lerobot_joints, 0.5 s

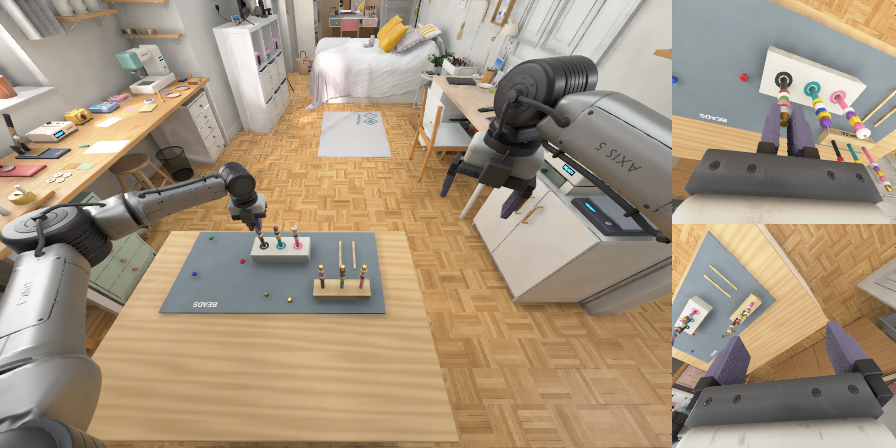R joints 111 5 -98 54 -70 98 -131, 624 -13 431, 0 0 -100, 0 -100 0, 94. L joints 76 73 -83 92 86 -83 -122, 492 508 171, 0 -1 -100, 64 -77 1, 13. Torso joints 378. Base. Camera 227 41 705, 56 35 -75, 53 -85 0
{"right_j1.pos": 111.2, "right_j2.pos": 5.1, "right_j3.pos": -97.5, "right_j4.pos": 54.2, "right_j5.pos": -69.6, "right_j6.pos": 97.9, "right_j7.pos": -130.8, "right_grip.pos": 100, "left_j1.pos": 75.8, "left_j2.pos": 73.0, "left_j3.pos": -83.3, "left_j4.pos": 91.9, "left_j5.pos": 85.9, "left_j6.pos": -83.0, "left_j7.pos": -121.7, "left_grip.pos": 14, "t1.pos": 377.7, "forward.pos": 0.0, "left.pos": 0.0, "turn_left.pos": 0.0}

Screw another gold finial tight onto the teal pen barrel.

{"right_j1.pos": 111.2, "right_j2.pos": 5.1, "right_j3.pos": -97.5, "right_j4.pos": 54.2, "right_j5.pos": -69.6, "right_j6.pos": 97.9, "right_j7.pos": -130.8, "right_grip.pos": 100, "left_j1.pos": 76.0, "left_j2.pos": 73.2, "left_j3.pos": -83.1, "left_j4.pos": 92.2, "left_j5.pos": 86.0, "left_j6.pos": -83.5, "left_j7.pos": -120.8, "left_grip.pos": 30, "t1.pos": 377.8, "forward.pos": 0.1, "left.pos": -0.1, "turn_left.pos": 0.0}
